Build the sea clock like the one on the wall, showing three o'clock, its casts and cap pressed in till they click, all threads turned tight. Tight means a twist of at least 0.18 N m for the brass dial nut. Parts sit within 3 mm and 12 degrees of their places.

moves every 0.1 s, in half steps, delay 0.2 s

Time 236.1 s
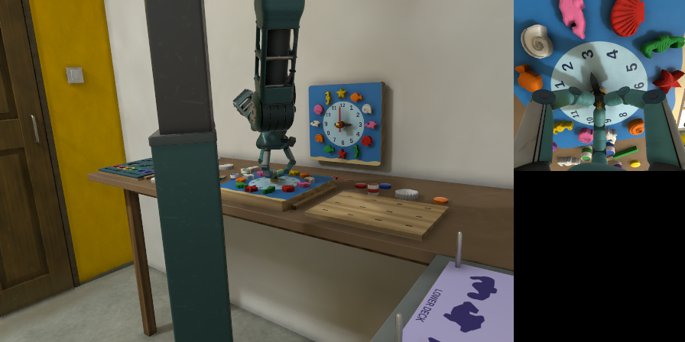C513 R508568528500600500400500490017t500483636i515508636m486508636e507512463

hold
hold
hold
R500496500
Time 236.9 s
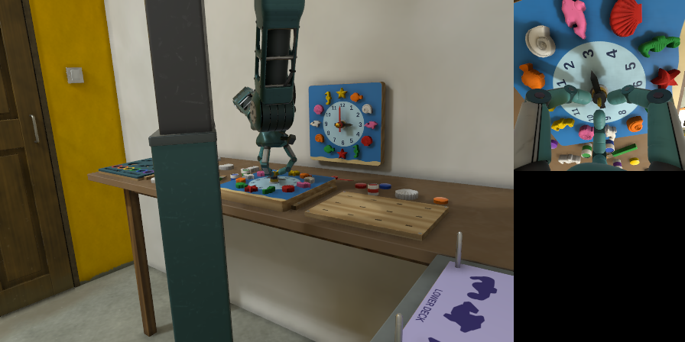C513 R508565528500600500400500490027t500478636i519511636m481511636e507512463

R549476491500486500500
R579488486498474500500
R600496493498468498500
R606500508500468498500
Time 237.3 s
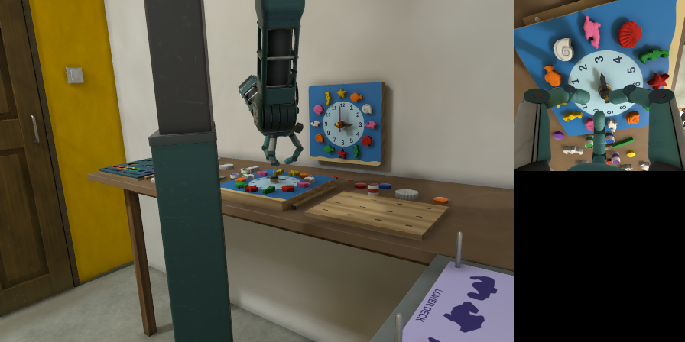C513 R515558527500600500401500484031t500476636i521512636m479512636e509513461

R602500535502478500500
R593500557
R584500576
R577502583500500498500
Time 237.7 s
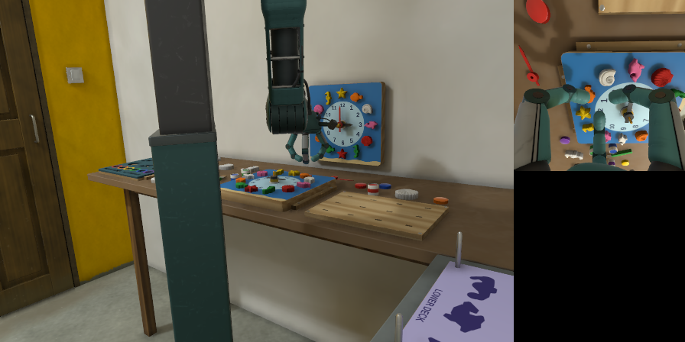C513 R536557531499600500406499466031t500476636i521512636m479512636e515514459

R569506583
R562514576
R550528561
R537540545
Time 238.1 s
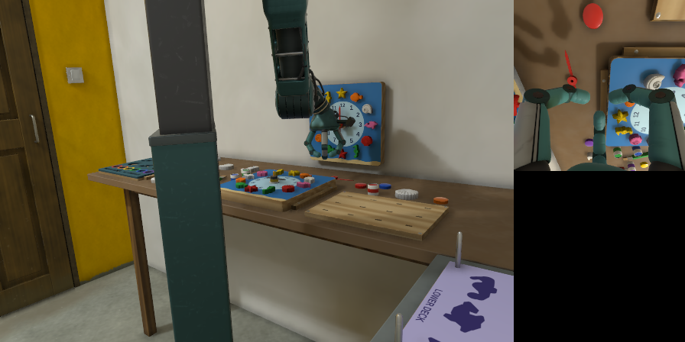C513 R551559547499600499406499465031t500476636i521512636m479512636e521507475

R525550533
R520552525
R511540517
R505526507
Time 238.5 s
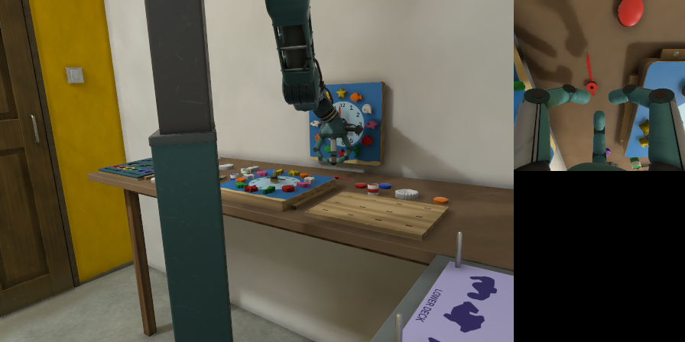C513 R559567556499600499406499465031t500476636i521512636m479512636e527499487

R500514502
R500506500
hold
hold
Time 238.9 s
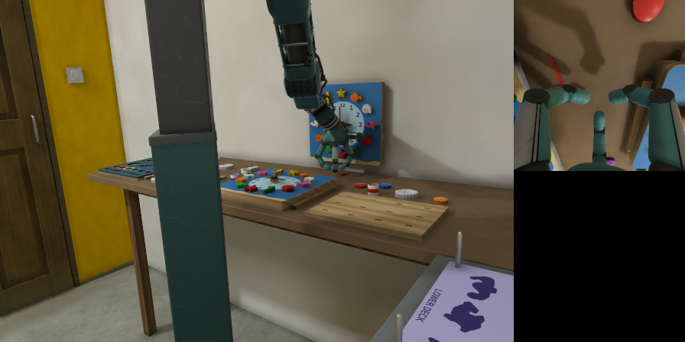C513 R560572558500600500406500466031t500476636i521512636m479512636e528495491

R493484491
R480470477
R461464453
R444466434
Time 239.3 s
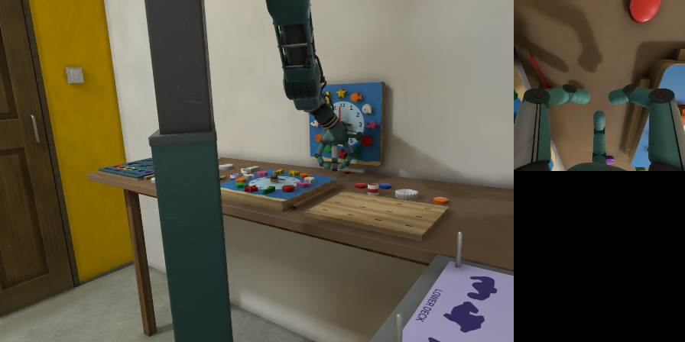C513 R559570557500600500406500466031t500476636i521512636m479512636e528497490

R436476421
R436484423500502500500
R448486437498510500500
R461482455498520500500
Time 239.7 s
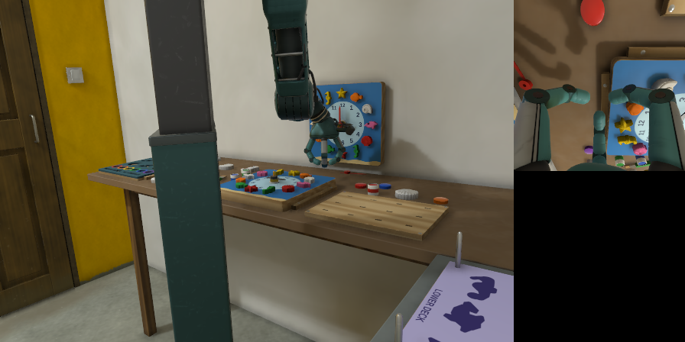C513 R548564543500600500406500466031t500476636i521512636m479512636e521507474

R469476466498528502500
R473472472498534502500
R476468473498538500500
R479468479500538500500
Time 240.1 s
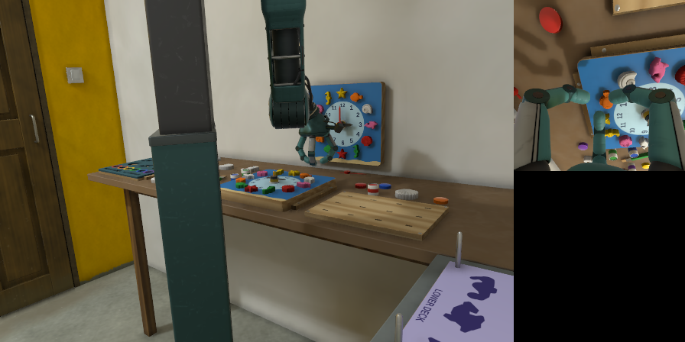C513 R540560534500600501402500481031t500476636i521512636m479512636e517512465

R486470486500536500500
R495472495498534500500
R510474513498526500500
R527478534498516500500
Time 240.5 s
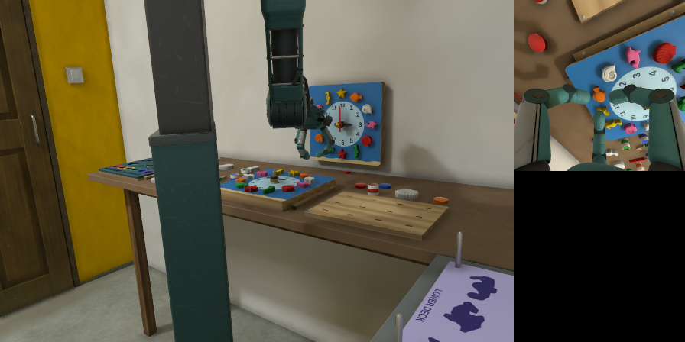C513 R536554530500600501400500507031t500476636i521512636m479512636e515511466

R547488556
R559498570
R556508564
R544514550502500500500
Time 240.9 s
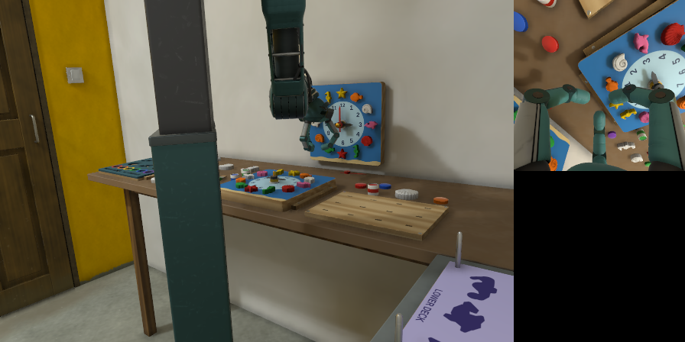C513 R543550538500600500402500517031t500476636i521512636m479512636e518507476

R525518529
R510516513
hold
hold
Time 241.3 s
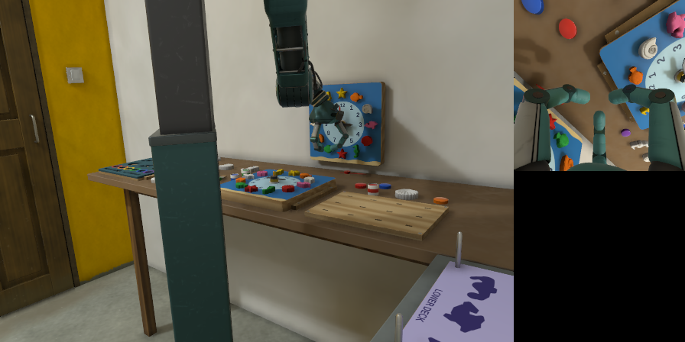C513 R551553547500600500402500517031t500476636i521512636m479512636e522501485

R500502500
R500502500
hold
Rt500493506i506503506m494503506
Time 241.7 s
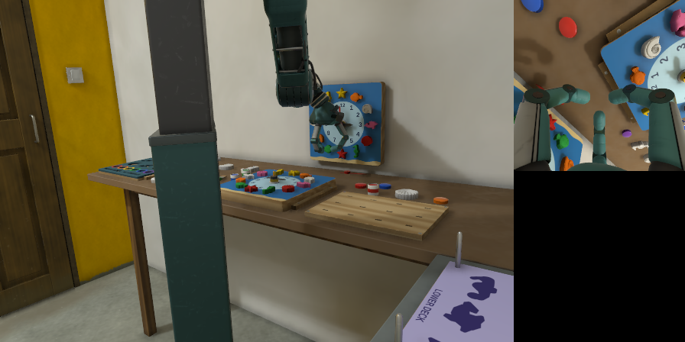C513 R551554548500600500402500517031t500476636i521512636m479512636e522500486

Rt500478514i522513516m478513516
Rt500459517i537522517m463521517
Rt500453511i544525510m456525510
Rt500465503i532518502m468519502
Rt500478498i518511498m482511498
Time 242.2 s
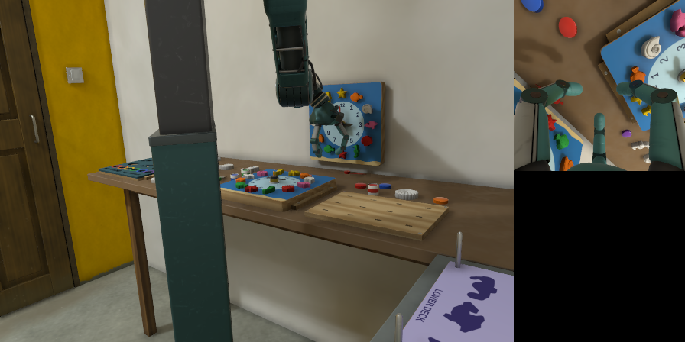C513 R551554548500600500402500517075t500455650i540523651m460523651e522501486

Rm493504498
hold
Rt500505499i499499499m501499499
R500502500t500509500i496498500m504498500
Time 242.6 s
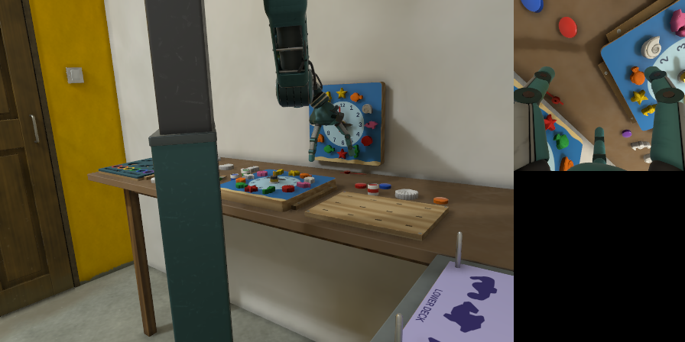C513 R551554548500600500402500517148t500416653i572542653m428542653e522501486

R500504500t500507500
R500504500t500503500i496498500m504498500
Rt500501500i497498500m503498500
Ri497498500m503498500
Rt500502500i497498500m503498500
